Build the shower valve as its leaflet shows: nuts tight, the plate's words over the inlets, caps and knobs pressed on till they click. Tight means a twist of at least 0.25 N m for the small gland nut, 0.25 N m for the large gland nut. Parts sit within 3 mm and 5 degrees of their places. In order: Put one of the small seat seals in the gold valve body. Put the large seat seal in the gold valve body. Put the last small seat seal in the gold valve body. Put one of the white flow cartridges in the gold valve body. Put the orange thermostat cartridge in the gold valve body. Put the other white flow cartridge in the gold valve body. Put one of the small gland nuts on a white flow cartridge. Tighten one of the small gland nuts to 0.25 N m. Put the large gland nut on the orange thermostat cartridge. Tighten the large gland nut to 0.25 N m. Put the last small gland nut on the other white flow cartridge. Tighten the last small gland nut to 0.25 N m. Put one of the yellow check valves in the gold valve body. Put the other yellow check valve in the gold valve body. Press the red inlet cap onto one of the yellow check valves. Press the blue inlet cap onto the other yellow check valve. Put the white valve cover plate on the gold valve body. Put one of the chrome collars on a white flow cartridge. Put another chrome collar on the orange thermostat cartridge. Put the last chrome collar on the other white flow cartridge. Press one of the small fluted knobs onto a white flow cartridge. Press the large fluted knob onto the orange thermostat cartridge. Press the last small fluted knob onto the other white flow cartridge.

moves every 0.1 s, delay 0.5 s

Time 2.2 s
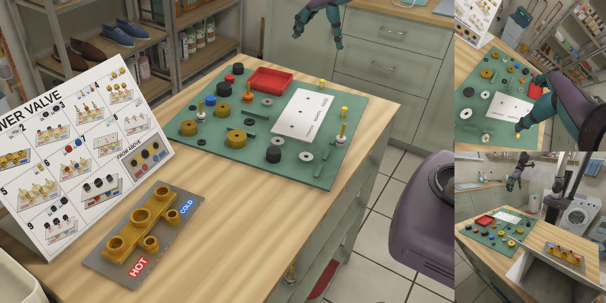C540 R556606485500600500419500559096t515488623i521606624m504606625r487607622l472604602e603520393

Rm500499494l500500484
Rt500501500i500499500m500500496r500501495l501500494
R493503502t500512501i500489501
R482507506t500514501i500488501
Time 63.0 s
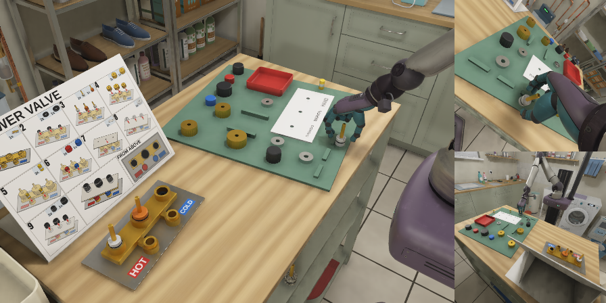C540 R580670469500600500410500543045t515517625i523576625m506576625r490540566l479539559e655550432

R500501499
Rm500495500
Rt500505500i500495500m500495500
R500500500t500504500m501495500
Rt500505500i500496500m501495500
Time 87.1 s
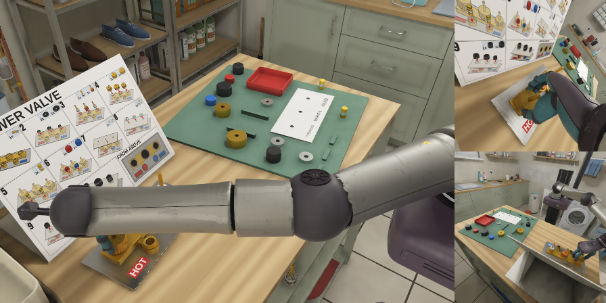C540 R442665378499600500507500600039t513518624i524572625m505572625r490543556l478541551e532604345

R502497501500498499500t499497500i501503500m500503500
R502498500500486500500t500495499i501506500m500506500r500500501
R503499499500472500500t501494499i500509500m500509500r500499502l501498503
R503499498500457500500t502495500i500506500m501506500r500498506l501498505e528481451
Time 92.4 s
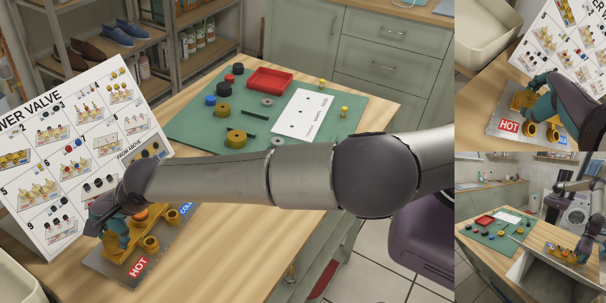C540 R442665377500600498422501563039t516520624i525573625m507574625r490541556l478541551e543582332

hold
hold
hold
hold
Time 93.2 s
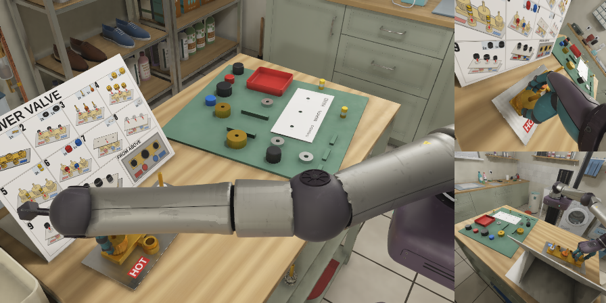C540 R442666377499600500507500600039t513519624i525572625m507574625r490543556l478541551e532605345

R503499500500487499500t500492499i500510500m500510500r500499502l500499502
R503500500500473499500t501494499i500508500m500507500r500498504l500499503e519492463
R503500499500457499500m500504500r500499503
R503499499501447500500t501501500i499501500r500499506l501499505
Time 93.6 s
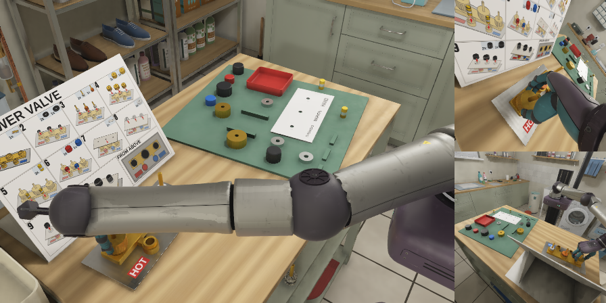C540 R442665378499600500507500600042t514517625i524573625m506574625r490543556l478541551e532605345

R503498500501443500500
R503499501501443501500r500500504l500500503
R502500501500445501500r500500502l500500502e504441517
R502501500500448501500t500501500r500500502
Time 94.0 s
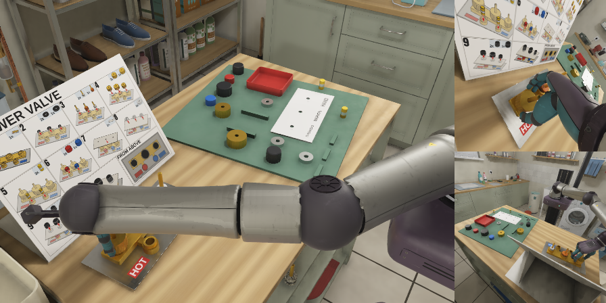C540 R442666378500600499488501599058t514509624i524581625m507582625r490541559l478540553e534603340

R502500500500450501500
R502499499500451501500r500499501l500499501
R501497498500450501500r500499501
R500496498500447501500
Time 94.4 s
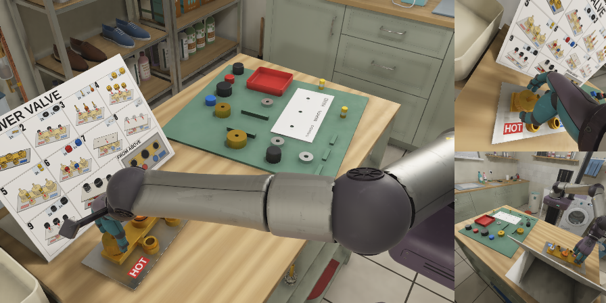C540 R442665378501600499429501571057t515511624i524582625m507582625r490541564l479540558e542590329

R499494498499443501500
R499493499498440502500e490509581
R499494500498438502500
R499496501498438501500
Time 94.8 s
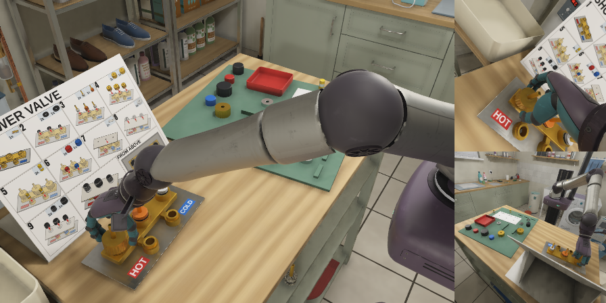C540 R443667378502600500402502519056t515511624i523582625m507582625r490540566l478539559e540568348

R500497502498438501500
R501498502498444500500
R502498503499452500500
R503499503499468500500
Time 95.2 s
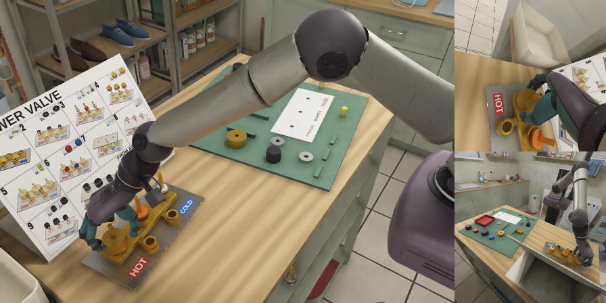C540 R443666377501600501416501445056t515511624i523582625m507582625r490540566l478539560e536564384

R503499502500483500500
hold
R502498500
hold
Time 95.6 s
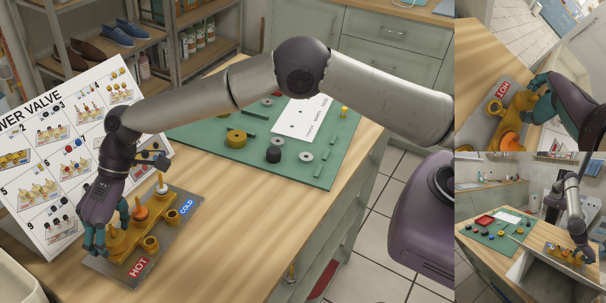C540 R442665377500600501463501407056t515511624i523582625m507582625r490540566l478539560e530577393

Rt500504500i500496500m500496500
Rt500505500i500495500m500495500
R502500500499500500500t500505500i500495500m500495500
Rt500504500i500495500m500495500
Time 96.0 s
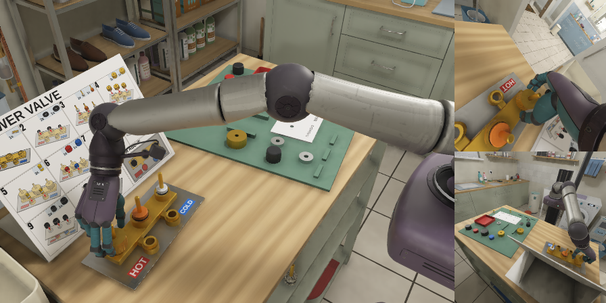C540 R442665378500600501484501401056t515511624i523582625m507582625r490540566l478539560e527590394

Rt500504500i500495500m500495500
Rt500504500i500501500m499500500
Rt500499500i501500500m500499500
Rt501510499i499494499m500494498r500500499l501501499
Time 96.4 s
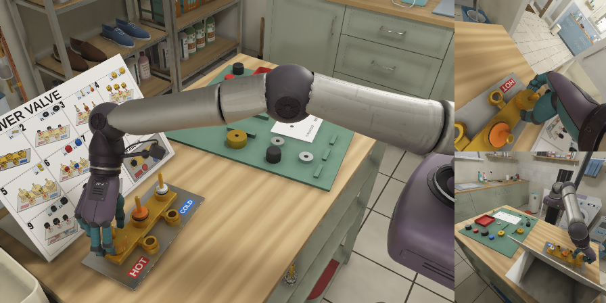C540 R442665378500600500484500401048t515516624i523578625m506578625r490540566l478539560e527590394

R502499500500501500500t502523495i499486498m500486496r500500497l501501498
R501499500500511500500t503536489i498481496m499481494l501500497
R501499501500524500500r500500497l501500497
R501499501500540500500t504536488i498481496m499481494r500500497e515445492
R502499500501551500500r500500497l500500498
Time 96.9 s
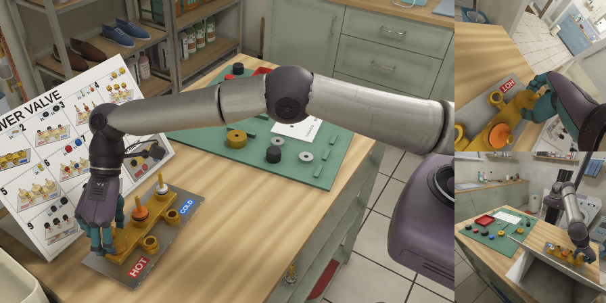C540 R442666378500600500484500401045t515518624i524577625m506577626r490540566l478539560e527590394

R502499501501558500500r500500497l500500498
R502499501501560500500i497482495r500500497l500500498
R502500501501561500500
R502500501501561500500t503536487r500501498l500501498e511481429
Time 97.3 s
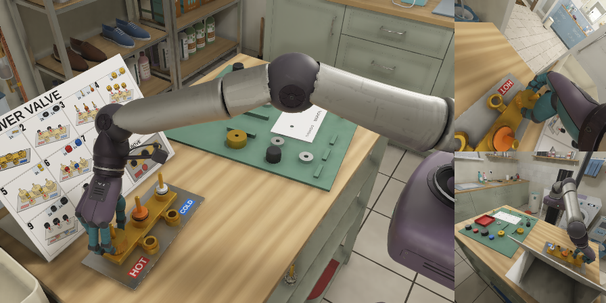C540 R442666378501600499461500408039t515520624i524574625m506575625r490540562l479539556e530580394

R502501502501558500500
R502501502501554500500
R502500502502551500500r499501499l500501499
R502500502502549500500
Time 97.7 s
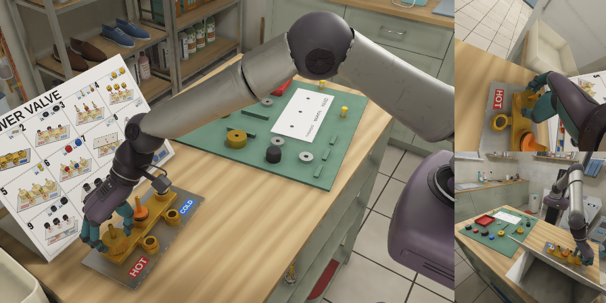C540 R442666377501600499415501447039t515520624i524573625m505575625r491540559l479539554e535565387

R501499501502549500500
R501499501502550500500t501535488r500501499l500501499e508577439
R501499501502553499500
R501499501502556499500
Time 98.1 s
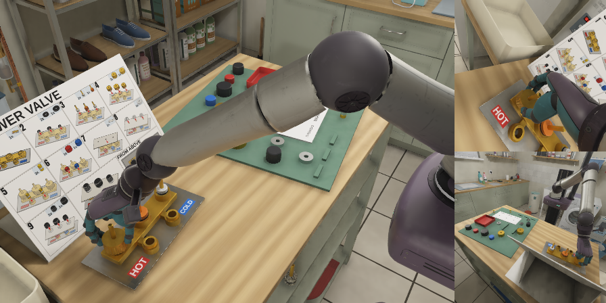C540 R442666377501600498402501520039t516521624i524574625m505575625r490541558l479541552e539565353

R502499501502559499500t500536487r500502499
R502499502502556499500
R502499502502550499500
R503498502501536498500
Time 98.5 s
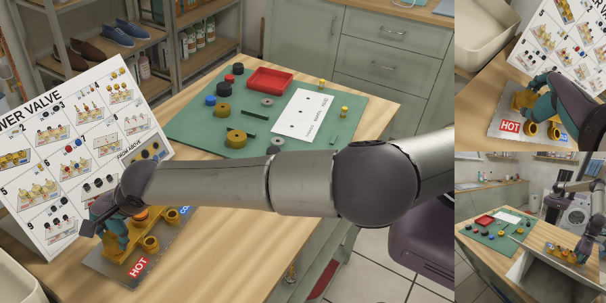C540 R442666377500600498425501566039t517520624i524573625m505574625r490542557l478542551e542581333

R504498502
hold
R504498501501502499500t506537488i498484496
hold
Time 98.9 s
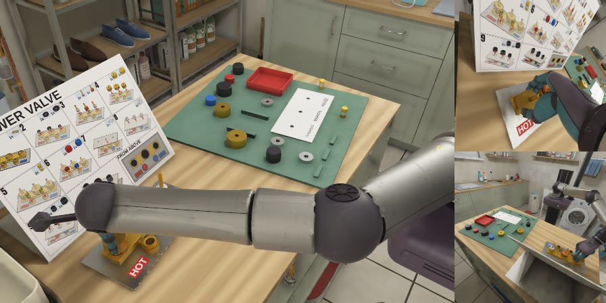C540 R442666377499600499483501599039t513519624i524572625m505574625r490543556l478542551e538600334

hold
Rt505536489i498485496m500484495
Rt502518496i499493498m500492498
R504497501t500499500i500501500m500501500
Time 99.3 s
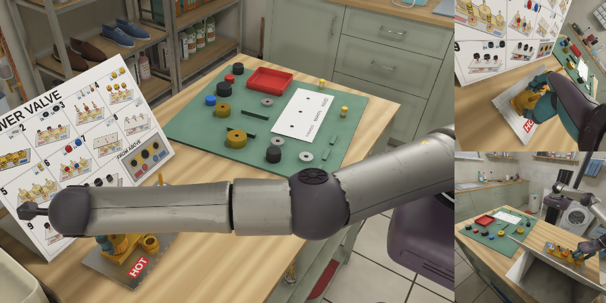C540 R442666378499600499507501600039t512519624i524572625m505574625r490543556l478542551e532605346

Rt500498500i500502500m500502500
R503497501500497499500t500496500i500504500m500504500
R503499500500486499500t500492499i500510500m500509500r500498502l500499502e510498479
R502500500500472500500t501494500i500507500m501506500r500499504l500499503
R502500499500457500500t502496500r500498507l501498506
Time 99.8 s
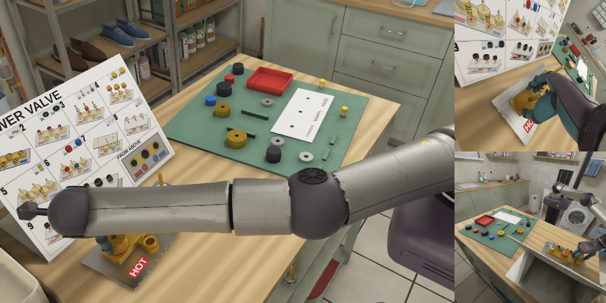C540 R442666378499600500508500600040t513518624i524573625m505574625r490543556l478542551e531605346

R503498499500448500500t502501500l500499504e528473457
R503499500500443500500r500500504
R503499501501443501500r500500502l500500502
R503500501501445501500t500502500r500500502
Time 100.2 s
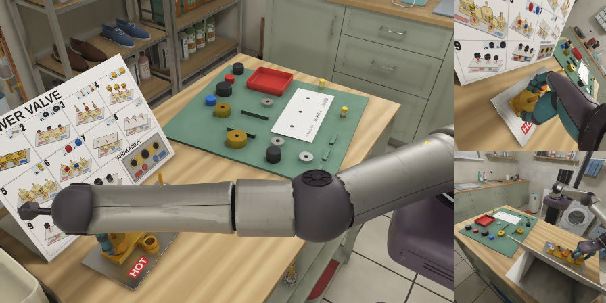C540 R442665378500600499499501600054t513511624i524580625m505581625r490542557l478541552e532604344

R503500500500448501500
R502500499500450501500r500500502l500500501
R501499499500450501500r500499501
R501498498500450501500r500499501e490454594
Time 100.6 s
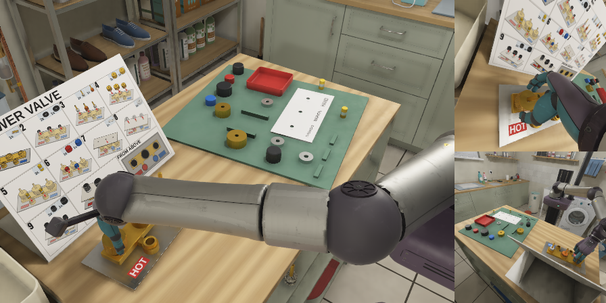C540 R442665378501600499442502581057t515510624i524581625m506582625r490541563l478540556e541595330

R500495498499447501500
R499494498499443502500l501499501
R498494499498440502500e489510579
R499494500498438502500e486527560
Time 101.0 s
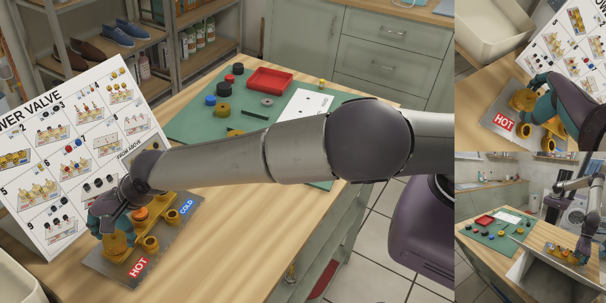C540 R443667378502600500403502525055t515512624i524581625m506582625r490541565l478540558e540568348

R500496500498438501500e482542544
R501497501498438501500e479555533
R501498502498444500500
R502498503499452500500
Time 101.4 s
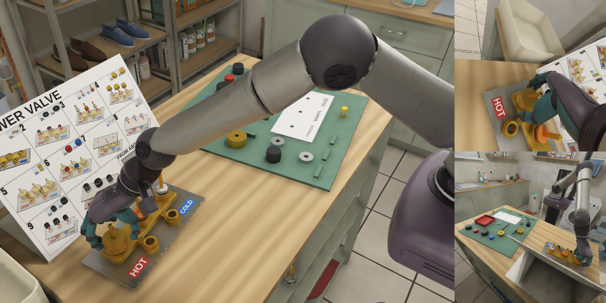C540 R443666378502600501408502461055t515512624i524581625m506582625r490540566l479539559e537562379

R502499502499468500500
R503498502499483500500
hold
hold
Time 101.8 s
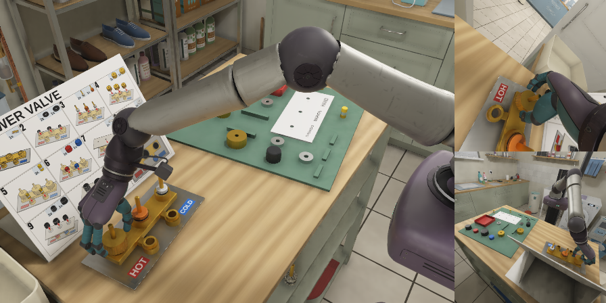C540 R442665377500600501457501410055t515512624i524581625m506582625r490540566l479539559e530577391

hold
R502500500t500504500i500496500m500496500
R502501500t500505500i500495500m500495500
Rt500505500i500495500m500495500
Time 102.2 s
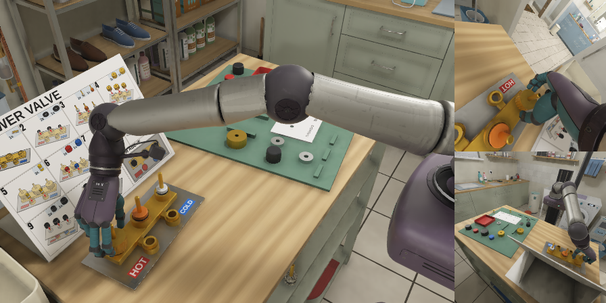C540 R442665378500600500484500401055t515512624i524581625m506582625r490540566l479539559e527590393

Rt500504500i500495500m500495500
Rt500504500i499500500m500499500
Rm500501500
Rt500504500i499497500m500497499
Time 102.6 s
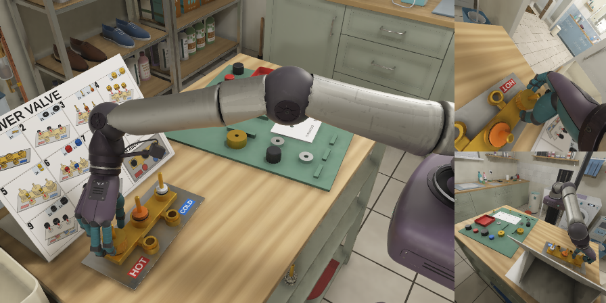C540 R442665378500600500484500401049t515515624i524578625m506579625r490540566l479539559e527590393

R501499500500502500500t501517497i499489499m500489498r500500498l500500498
R501499500500513500500t502530492i499482497m500482495r500500497
R501499500500527500500t503534489i498481496m499481494l501500497
R502499501501543500500t503536488i498480495m499481494r500500497
R502499500501553500500r500500497l501501497e520439483
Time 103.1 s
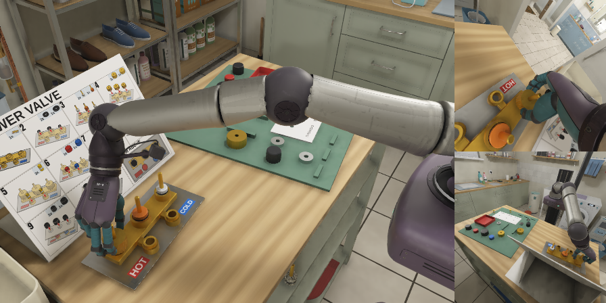C540 R442666378500600500484500401045t515518624i524578625m506578625r490540566l479539559e527591393

R502499500501559501500
R502500501501560501500r500500497l500500498
R502500501501561500500t504536487l500500498e514470447
R502501502501560500500r500501497l500500498
